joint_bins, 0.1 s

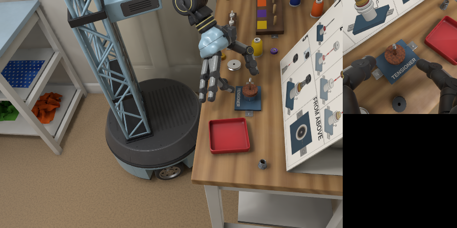R joints 38 32 -30 140 -20 -34 119, 316 -541 76, 30 -61 -73, -91 -42 -2, 74, tips 0 -56 176, 30 124 157, 0 41 178, -30 125 156. Torso joints 523. Camera 74 -1185 767, 1 65 -76, 96 -22 -17

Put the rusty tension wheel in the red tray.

127 132 128 127 132 121 125 106 128 130 128 128 128 128 128 128 128 128 128 128 128
